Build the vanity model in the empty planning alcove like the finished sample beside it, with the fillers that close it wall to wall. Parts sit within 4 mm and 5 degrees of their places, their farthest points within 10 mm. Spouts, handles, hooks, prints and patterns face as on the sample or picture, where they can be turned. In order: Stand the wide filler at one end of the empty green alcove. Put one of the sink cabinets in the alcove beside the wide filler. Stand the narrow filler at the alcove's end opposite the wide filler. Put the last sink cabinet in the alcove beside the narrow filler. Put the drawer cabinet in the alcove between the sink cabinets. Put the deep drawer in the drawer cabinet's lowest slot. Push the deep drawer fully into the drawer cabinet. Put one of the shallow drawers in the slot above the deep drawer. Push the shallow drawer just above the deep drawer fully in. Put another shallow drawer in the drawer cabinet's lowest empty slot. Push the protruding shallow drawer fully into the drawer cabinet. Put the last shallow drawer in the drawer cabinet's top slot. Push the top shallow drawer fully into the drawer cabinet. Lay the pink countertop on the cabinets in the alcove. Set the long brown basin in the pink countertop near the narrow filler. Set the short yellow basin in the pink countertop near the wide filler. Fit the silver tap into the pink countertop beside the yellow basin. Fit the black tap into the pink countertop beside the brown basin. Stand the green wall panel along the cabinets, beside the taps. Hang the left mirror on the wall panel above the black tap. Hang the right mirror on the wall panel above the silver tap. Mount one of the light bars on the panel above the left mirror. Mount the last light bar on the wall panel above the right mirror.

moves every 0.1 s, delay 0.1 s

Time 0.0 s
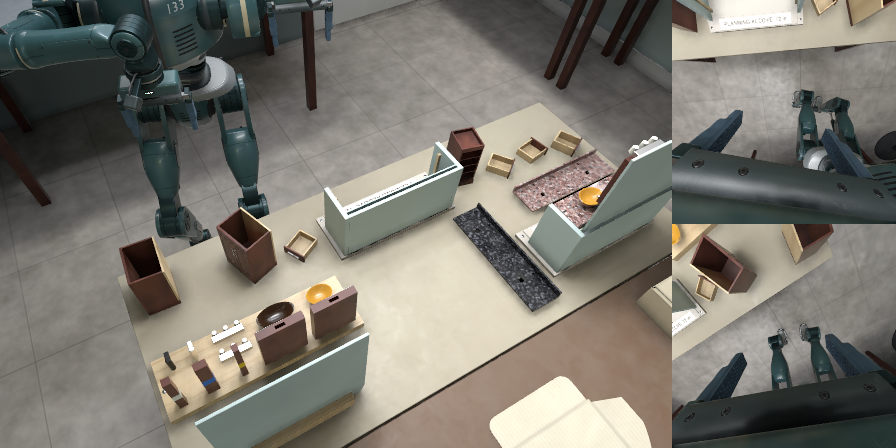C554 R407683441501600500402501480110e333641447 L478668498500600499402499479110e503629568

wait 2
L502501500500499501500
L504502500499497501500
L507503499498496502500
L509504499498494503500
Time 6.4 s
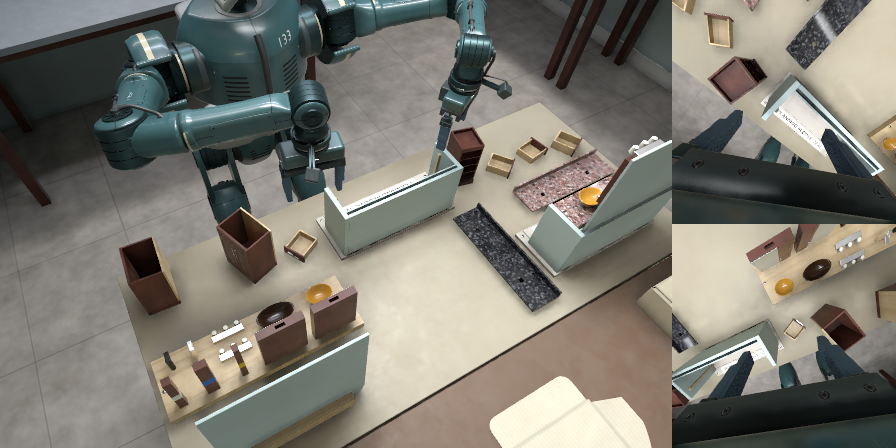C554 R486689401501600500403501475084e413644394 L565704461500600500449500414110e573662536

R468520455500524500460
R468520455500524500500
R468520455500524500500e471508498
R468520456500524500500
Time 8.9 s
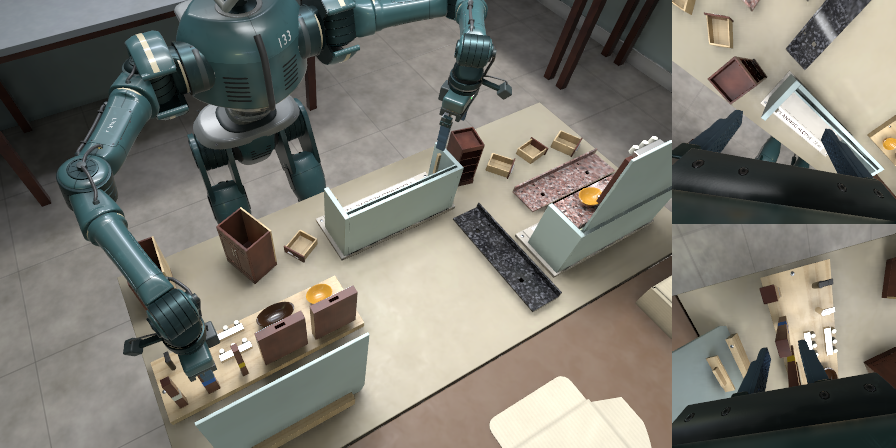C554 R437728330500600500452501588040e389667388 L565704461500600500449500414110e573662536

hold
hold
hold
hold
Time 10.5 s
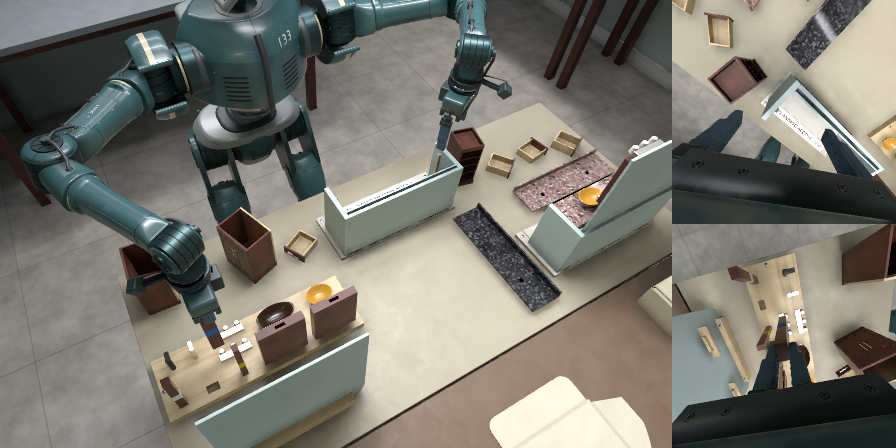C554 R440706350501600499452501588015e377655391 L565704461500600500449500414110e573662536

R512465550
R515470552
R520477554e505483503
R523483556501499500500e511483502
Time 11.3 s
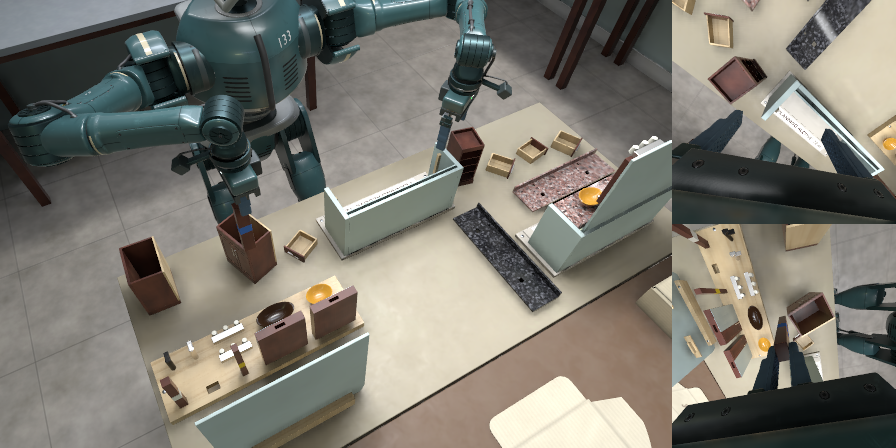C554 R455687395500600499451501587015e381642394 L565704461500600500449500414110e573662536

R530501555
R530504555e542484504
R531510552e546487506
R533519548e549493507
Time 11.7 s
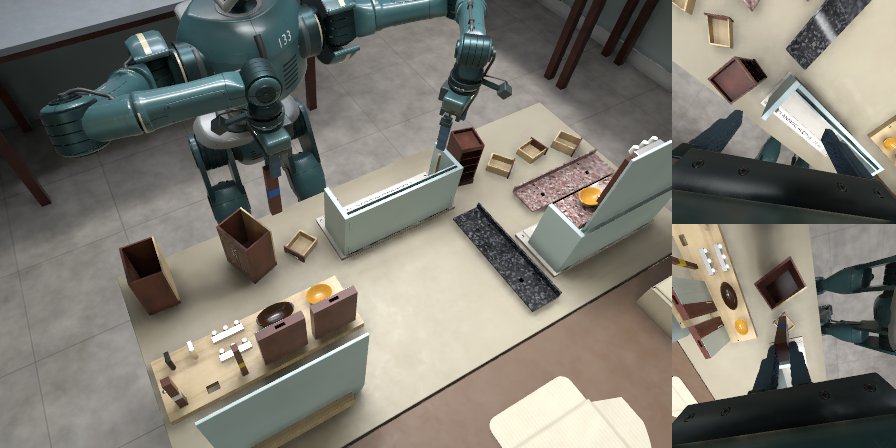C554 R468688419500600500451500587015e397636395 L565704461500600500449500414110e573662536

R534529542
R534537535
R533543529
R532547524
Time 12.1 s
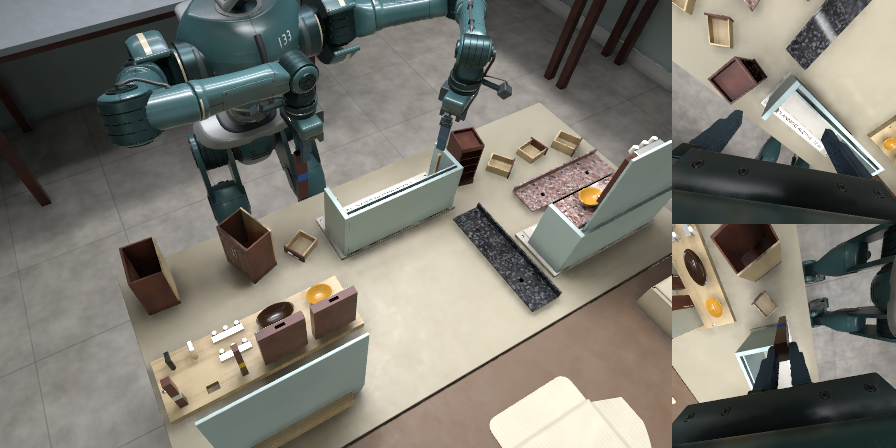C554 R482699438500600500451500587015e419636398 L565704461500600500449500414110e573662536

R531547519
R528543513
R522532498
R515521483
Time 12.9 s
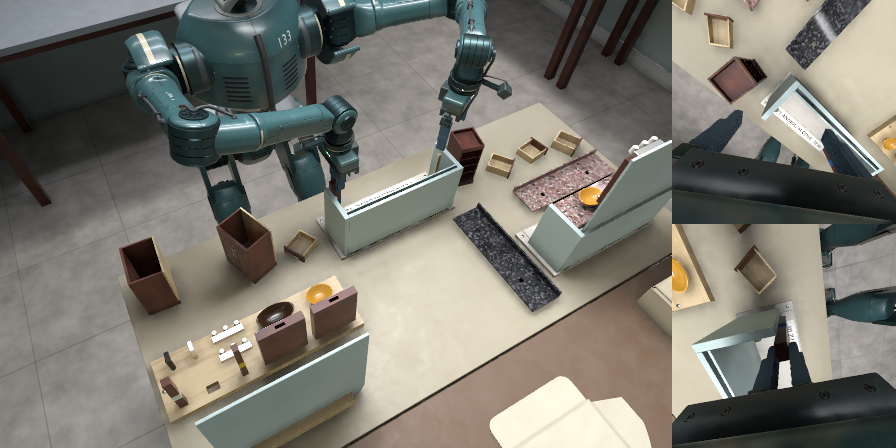C554 R499725439501600501451500587015e437650401 L565704461500600500449500414110e573662536

hold
hold
hold
R499501495
R498501492
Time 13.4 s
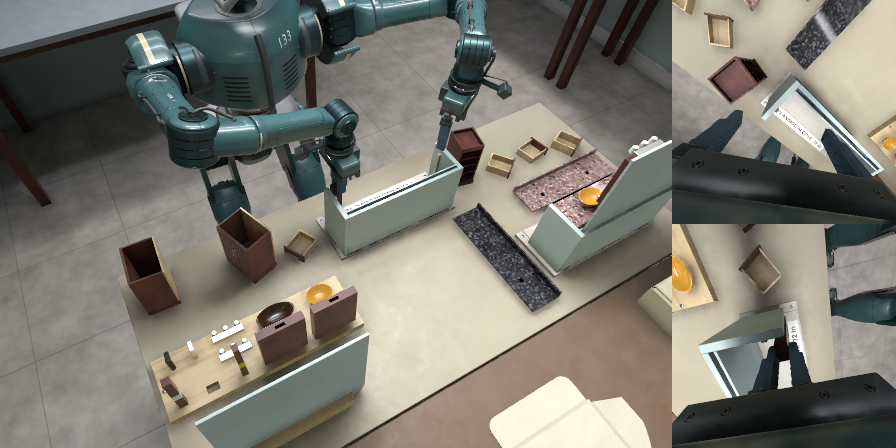C554 R500726438501600500451500587015e437651401 L565704461500600500449500414110e573662536

R499501493499501499500
R501501496
R501501496498500500500
R501501496
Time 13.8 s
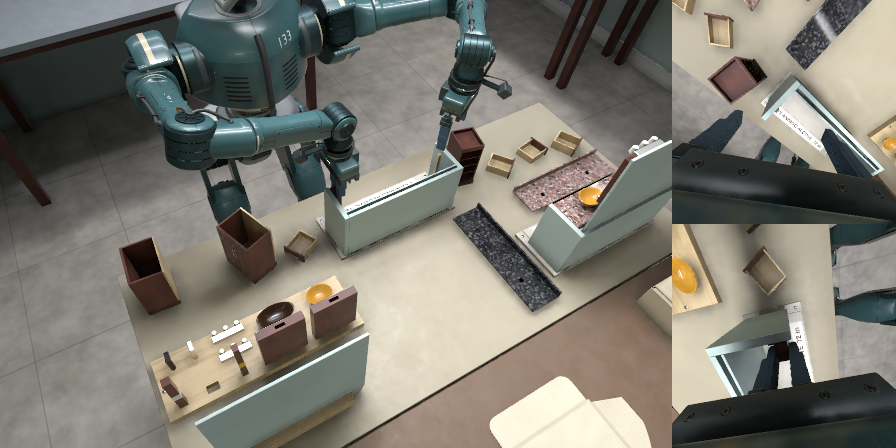C554 R499726436502600500452501588015e436651400 L565704461500600500449500414110e573662536

R500502497
R500503498499500499500e500497501
R500505498
R500504498
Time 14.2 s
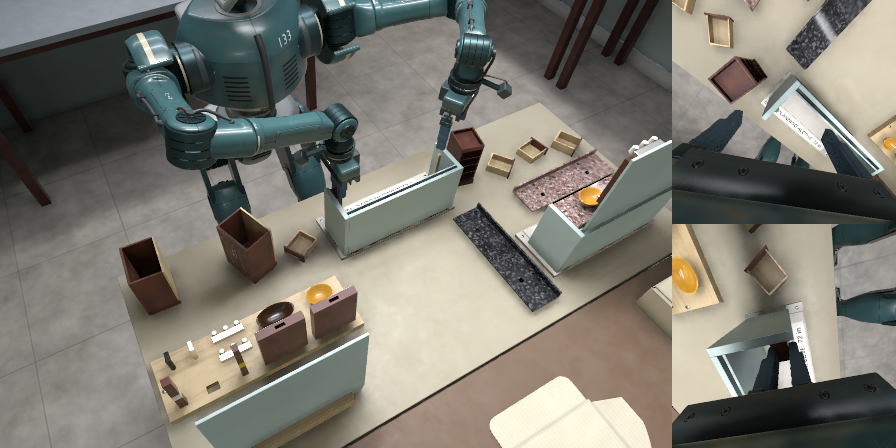C554 R500727435501600499452501588015e436651400 L565704461500600500449500414110e573662536

R500503498
hold
hold
hold
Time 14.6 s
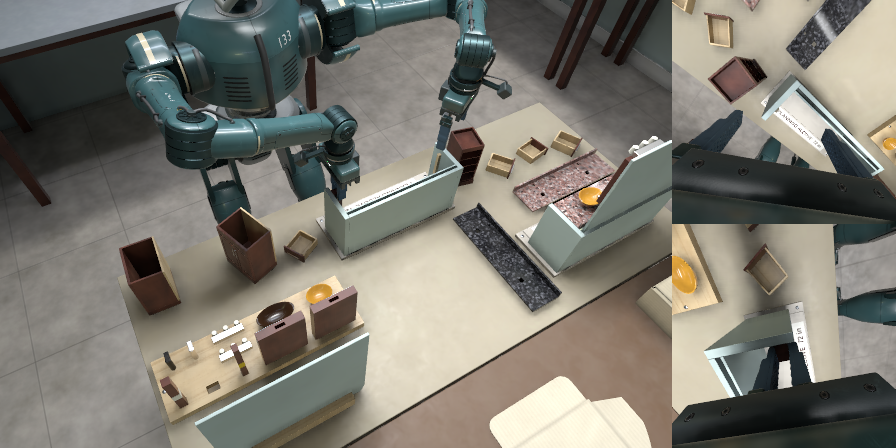C554 R500728435502600499452501588015e436651401 L565704461500600500449500414110e573662536

R500500500500500500500
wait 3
R500500500500500500513
hold
hold
R500500500
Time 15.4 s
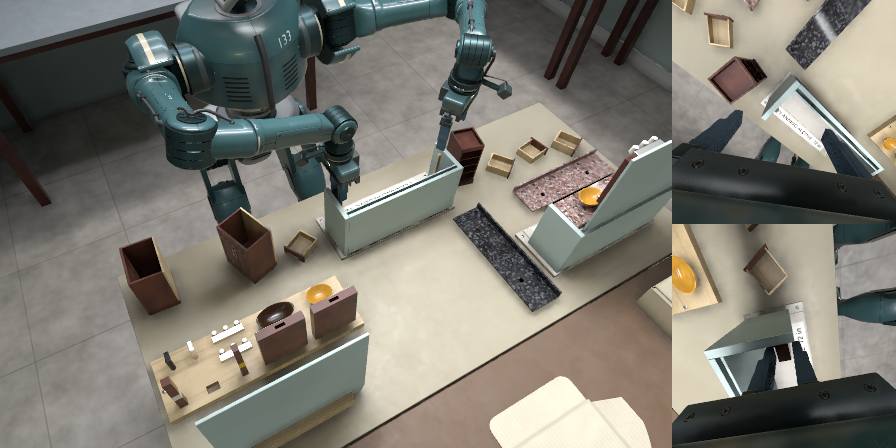C554 R500728435502600500452501588028e436651400 L565704461500600500449500414110e573662536

R500496500 L503500501
R500487499499500500500 L509498503
R497480499499498500500 L517497507
R493477497500493500500 L526495510
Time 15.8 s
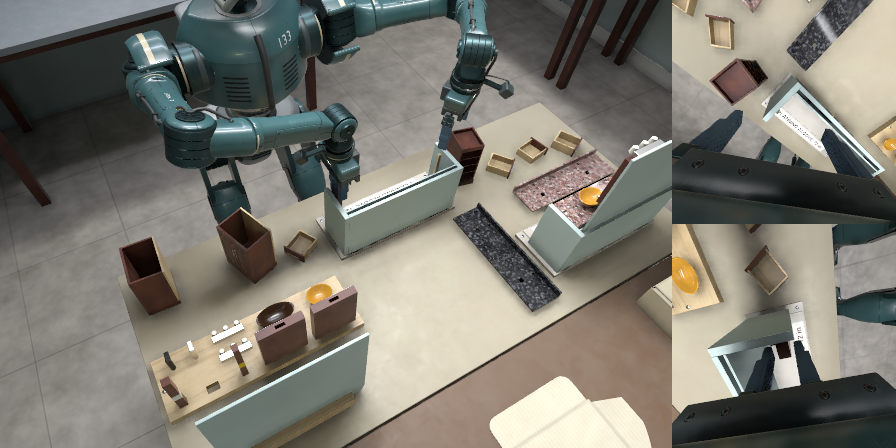C554 R500725435502600499452502588028e436650401 L567703462500600500449500414110e573662537

R484481492501486501504 L529495510
R472490485501475501500 L524496508500500499500
R462498479500466500500 L515498505
R458501477500462500500 L506499502
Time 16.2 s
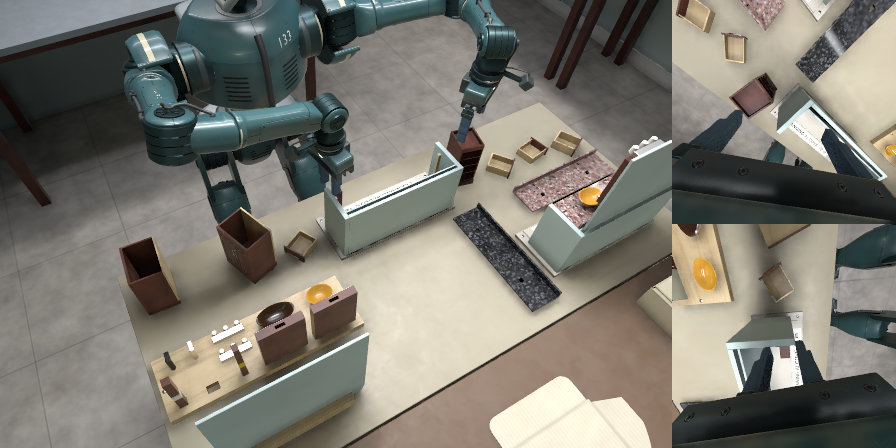C554 R493718431501600499434501575032e427647397 L578701466500600500449500414110e572663540

R457501476500461501500
R458501476500460501500e451504490 L500500500
R458501477500460501500
R457500477500460501500
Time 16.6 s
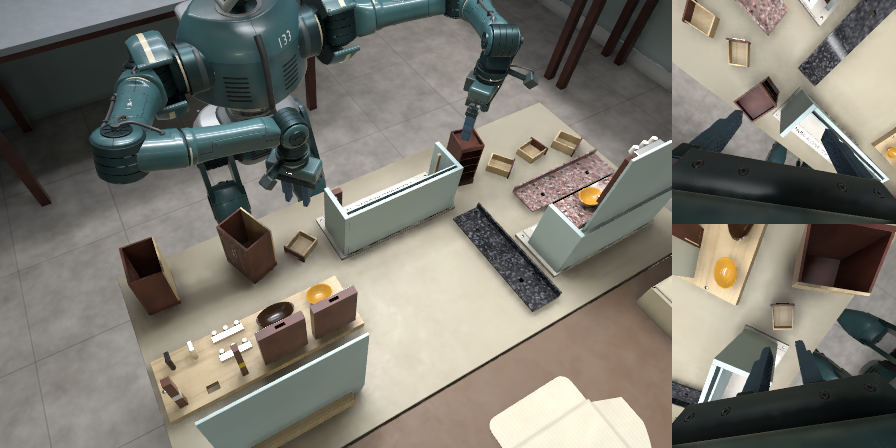C554 R474718421502600500404502526032e406649391 L579701466501600500449501414110e572663541

R457500477500460501500 L500500500
R457500476499460501500
R459501477499461501500
R461501478500463501500e454507511
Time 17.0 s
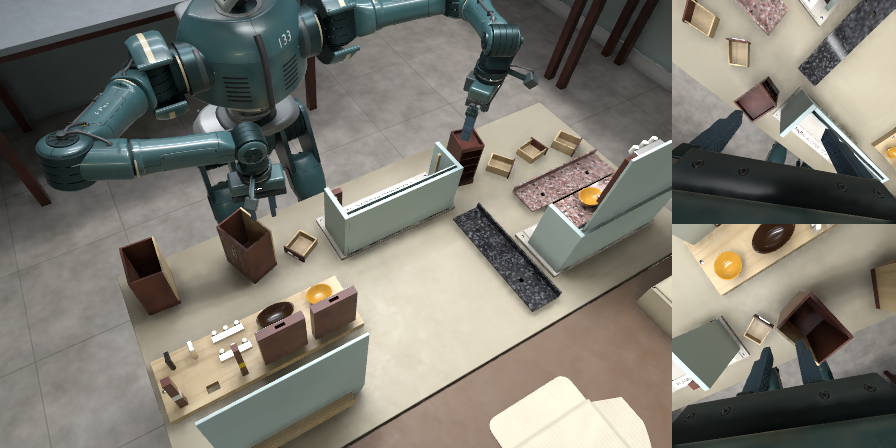C554 R456718410501600500405501468032e384653390 L579701466501600500449501414110e572663541

R466500481500468501500e461506512
R475500487500477501500e473504510
R486500492500485501500
R494500496500493500500
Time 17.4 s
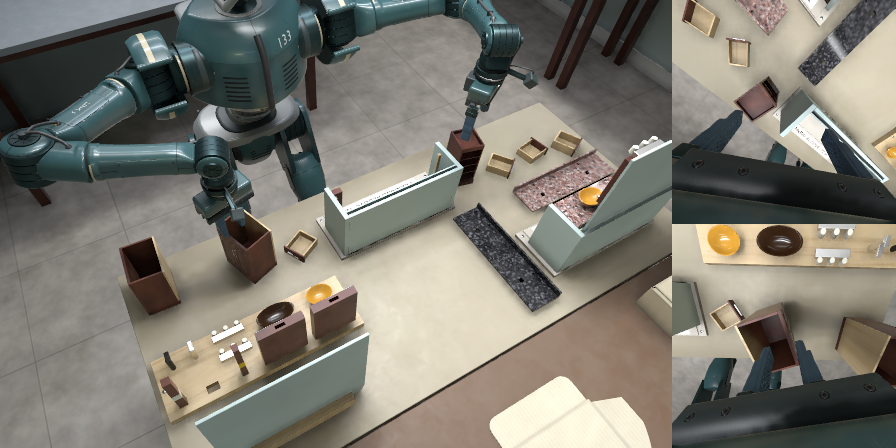C554 R441718402501600500430500429032e367656395 L579701466501600500449501414110e572664541

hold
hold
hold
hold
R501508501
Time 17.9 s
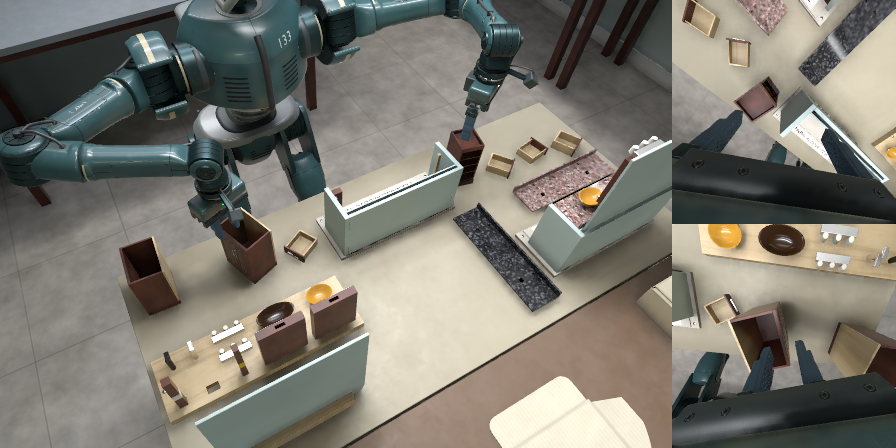C554 R440718401501600500434500425032e365657396 L579701466501600500449501414110e572664541

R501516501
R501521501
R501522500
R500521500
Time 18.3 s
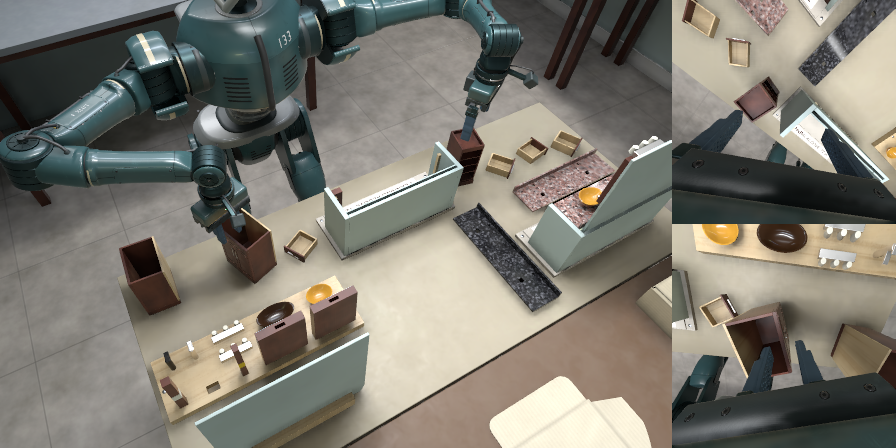C554 R440724401501600500434500425032e366659395 L579701466501600500449501414110e572664541

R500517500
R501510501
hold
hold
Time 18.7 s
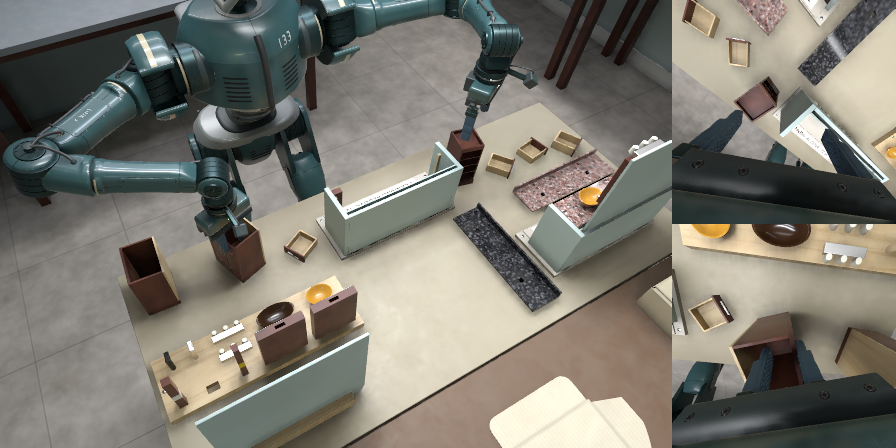C554 R440731401501600499434500425032e367662394 L579701466501600500449501414110e572664541

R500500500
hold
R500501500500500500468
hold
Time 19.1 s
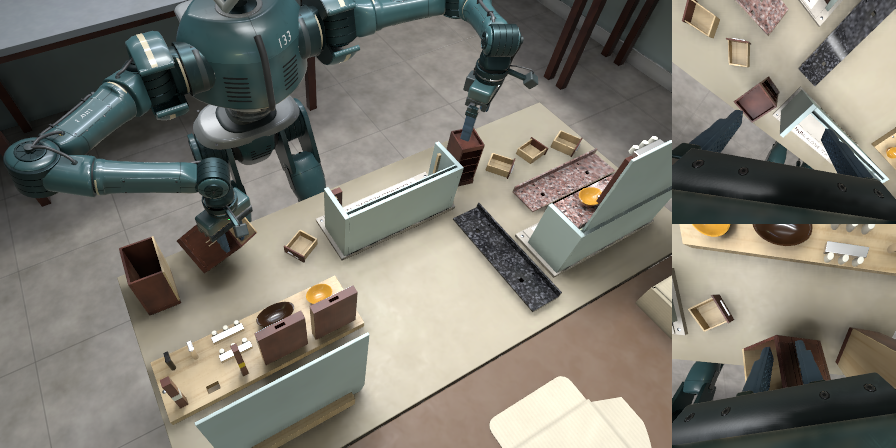C554 R440731402501600499434500425032e367662394 L579701466501600500449501414110e572664541

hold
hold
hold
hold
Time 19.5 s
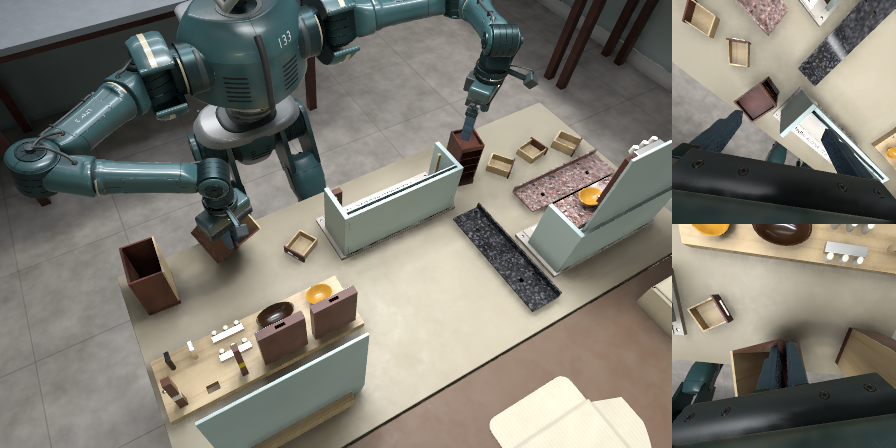C554 R440731401501600499434500425005e367662394 L579701466501600500449501414110e572664541

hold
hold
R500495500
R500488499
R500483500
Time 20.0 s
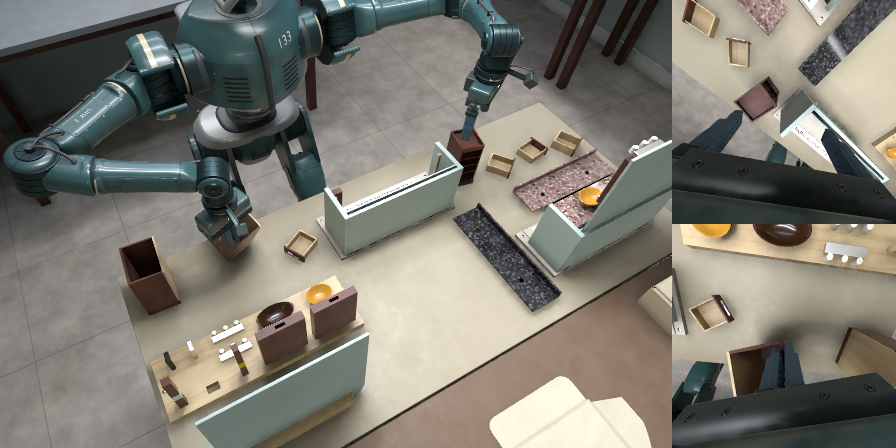C554 R440730401501600499434500425005e367662394 L579701466501600500449501414110e572664541

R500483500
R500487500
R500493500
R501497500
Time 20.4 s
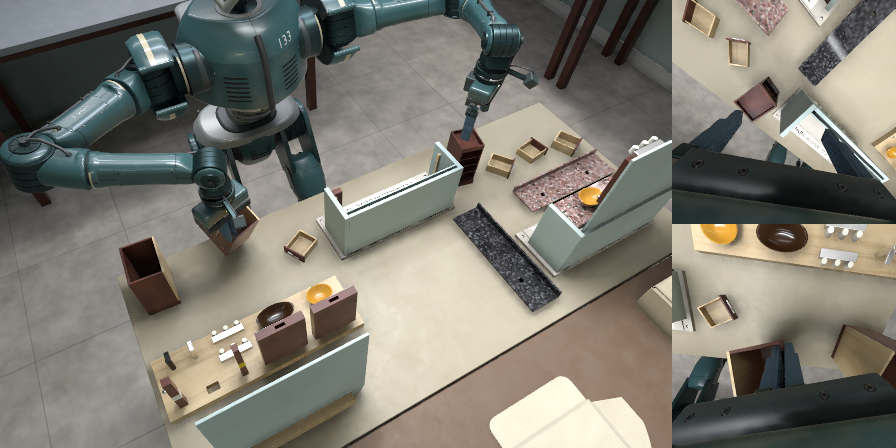C554 R440724401501600499434500425005e366660395 L579701466501600500449501414110e572664541

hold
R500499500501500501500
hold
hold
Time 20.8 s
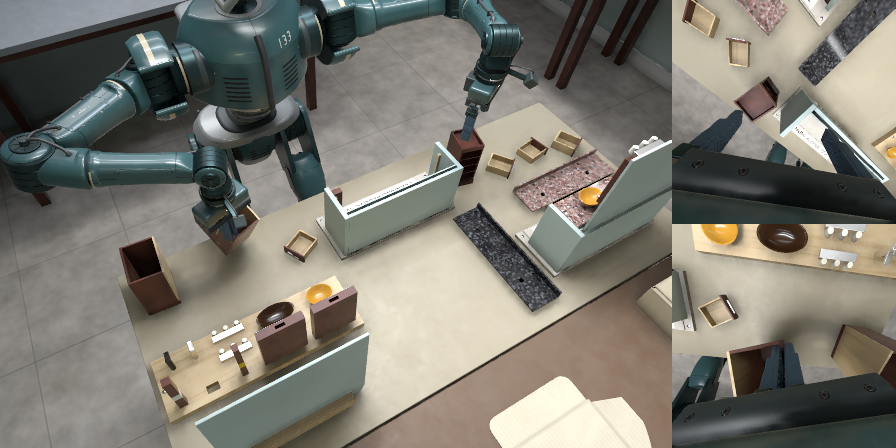C554 R440724401500600499434500425005e366659395 L579701466501600500449501414110e572664541

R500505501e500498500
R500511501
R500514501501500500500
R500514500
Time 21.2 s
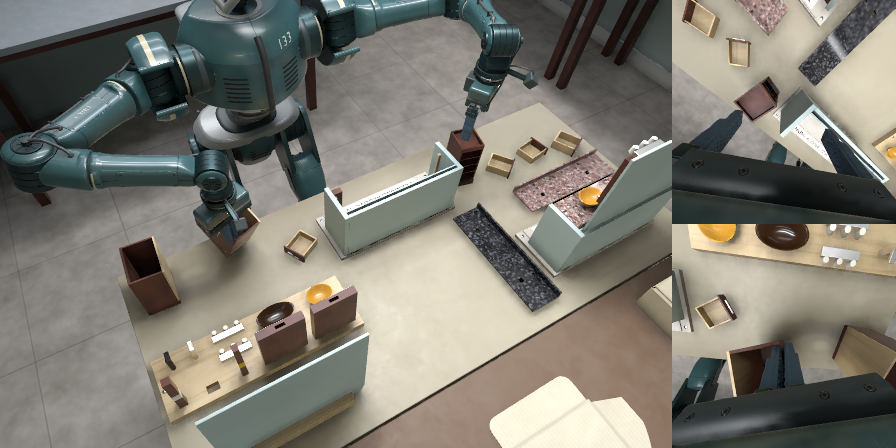C554 R440727401500600500434500425005e366659395 L579701466501600500449501414110e572664540

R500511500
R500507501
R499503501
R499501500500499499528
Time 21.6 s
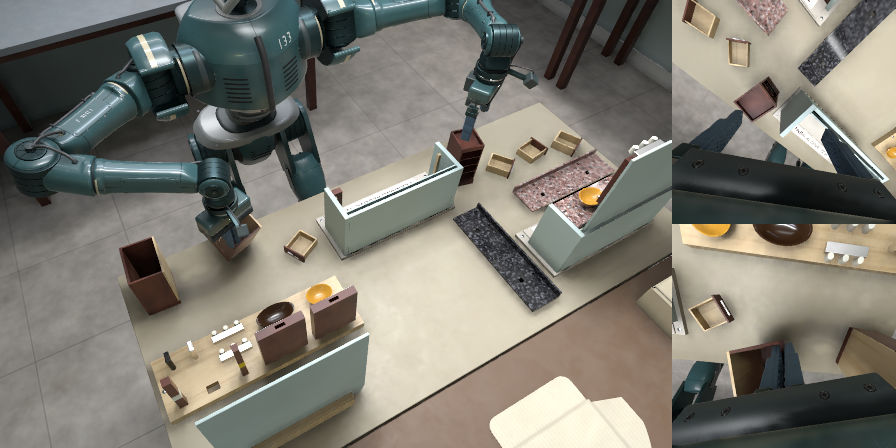C554 R440731402500600500434500425005e367662394 L579701466501600500449501414110e572664540

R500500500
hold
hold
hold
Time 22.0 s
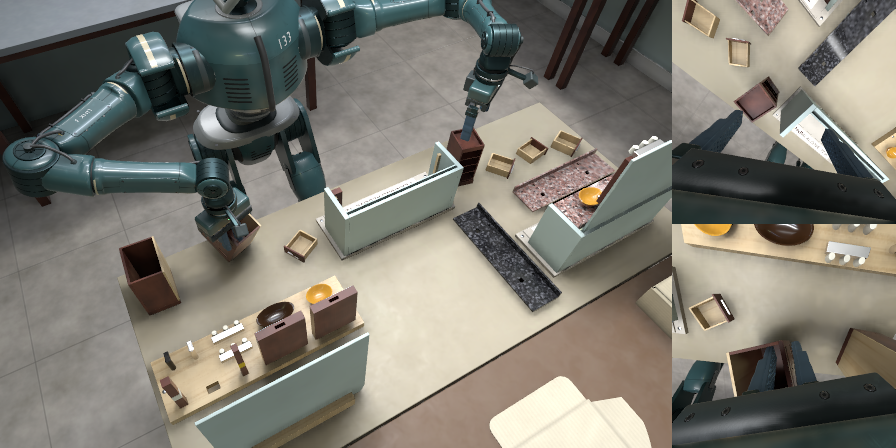C554 R440731402501600500435501424028e366662394 L579701466501600500449501414110e572664540

hold
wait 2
R500490500
R500480500500501501500
R499472500
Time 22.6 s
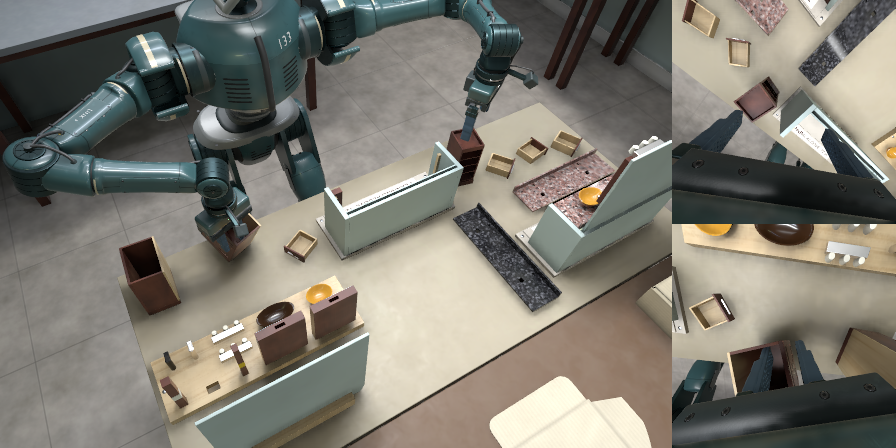C554 R440730402501600500435501424033e366661395 L579701466501600500449501414110e572664540

R497471502
R491480506
R487492509500499500500
R490498507
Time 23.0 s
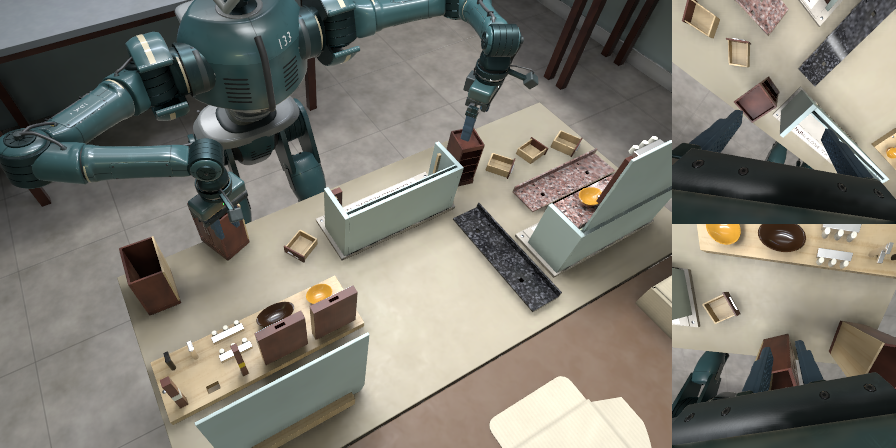C554 R439719403501600500434500425033e364658396 L579701466501600500449501414110e572664540

hold
R500500501
hold
hold
hold
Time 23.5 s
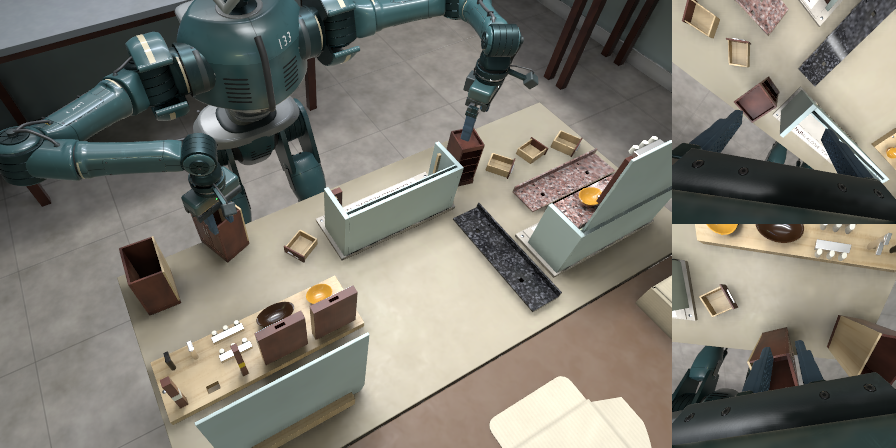C554 R436718405501600500435500424033e361658397 L579701466501600500449501414110e572664540

B496500500
B485501499
B475502499
B473502499
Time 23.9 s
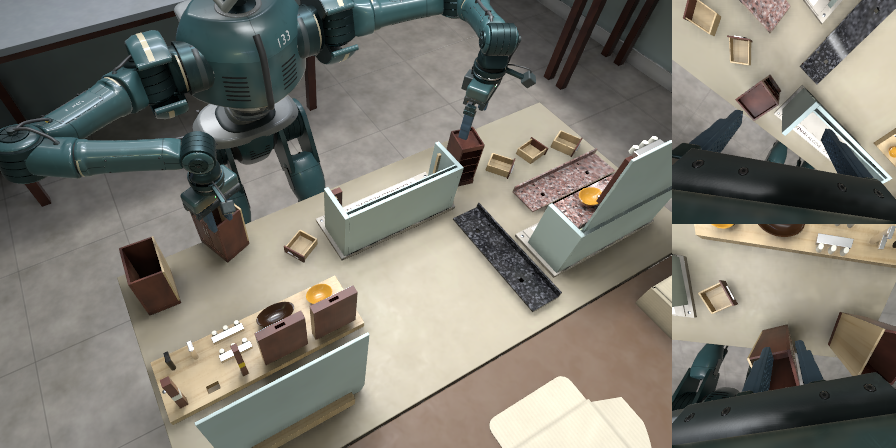C554 R434719408500600500435500424033e360658400 L578701469501600501449501414110e571664542

B483501499
hold
hold
hold
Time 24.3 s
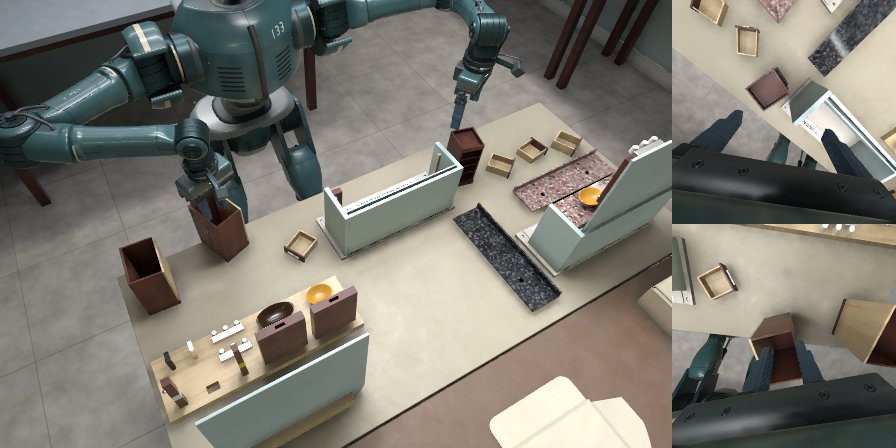C554 R431719414501600500434500424033e356658407 L575701475501600500449501414110e568664549

hold
hold
hold
R491500503
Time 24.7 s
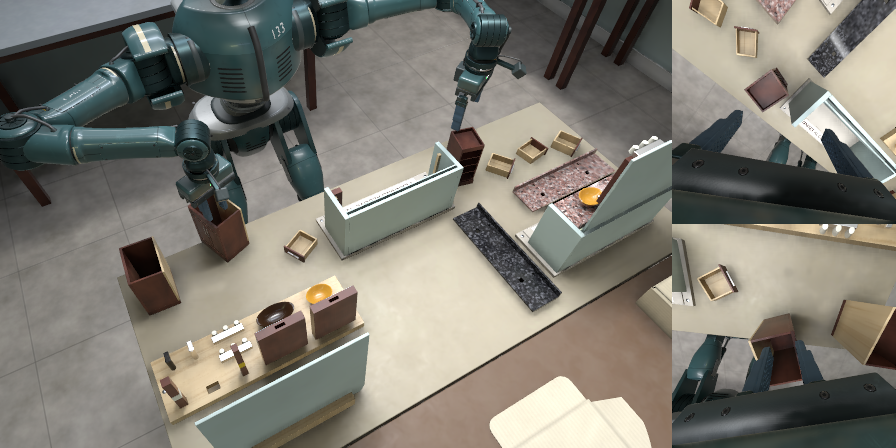C554 R431718413501600500434500424033e357658407 L575701475501600500449501414110e568664549

R481500506500499500500
R478500507
R480500506
R488500504
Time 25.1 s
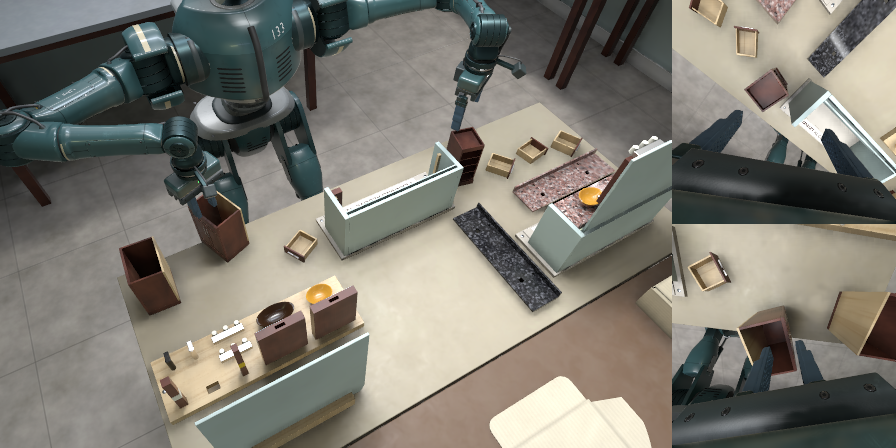C554 R424719416501600500435500424033e350660410 L575701475501600500449501414110e568664549

R495500501
hold
hold
hold
R500508500500499500500
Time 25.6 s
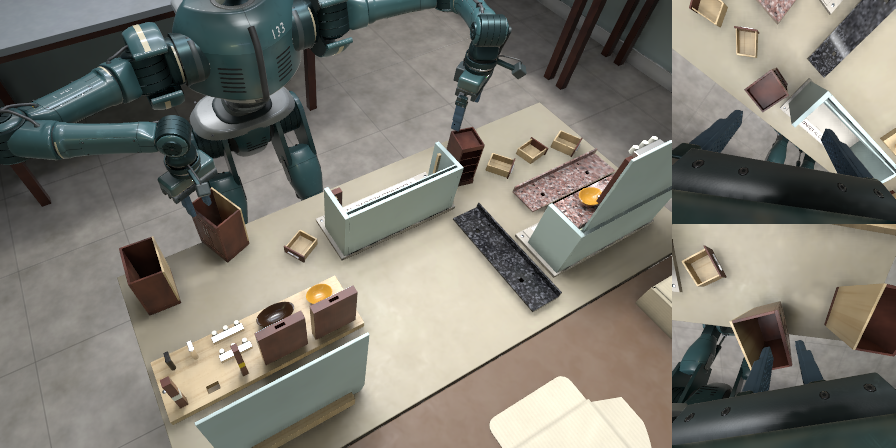C554 R422719416501600500435500424033e347661413 L575701475501600500449501414110e568664549

R500517500
R499521500
R499522500
R500520500
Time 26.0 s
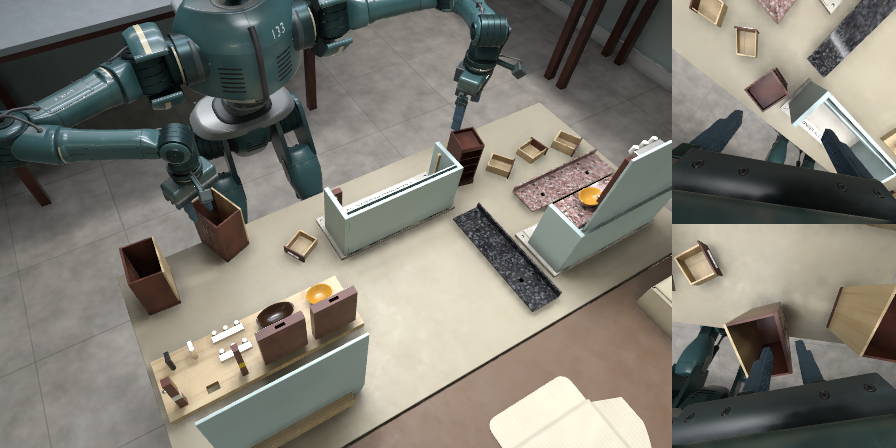C554 R422724416500600500436500423033e347663412 L575701475501600500449501414110e568664549

R501517500
R500510500
hold
hold
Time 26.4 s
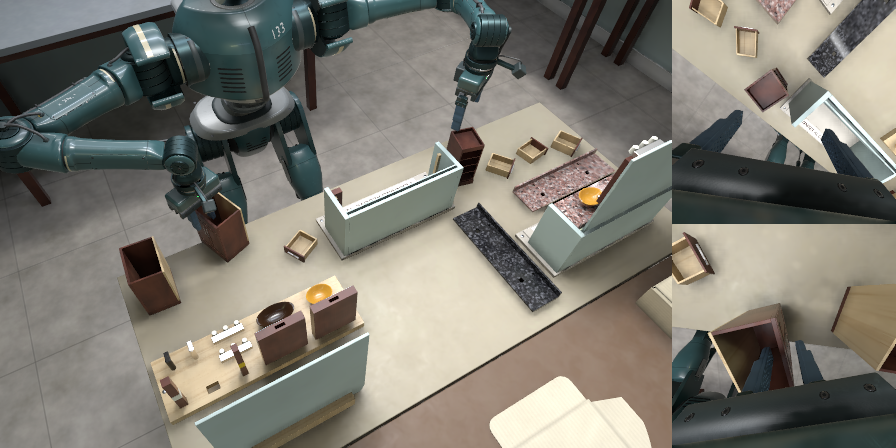C554 R422732416500600500436500423033e347665411 L575701475501600500449501414110e568664549

R500500500500500500468
hold
hold
hold
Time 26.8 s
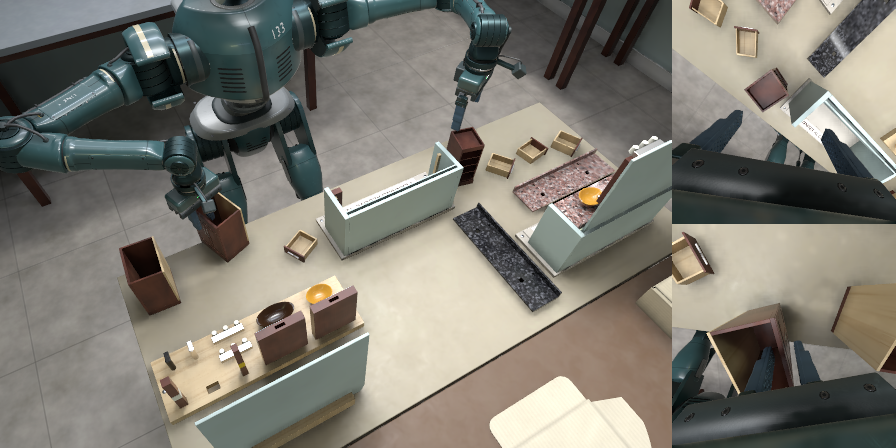C554 R422732416501600500436500423024e347665412 L575701475501600500449501414110e568664549

hold
hold
R500498500
R500492500
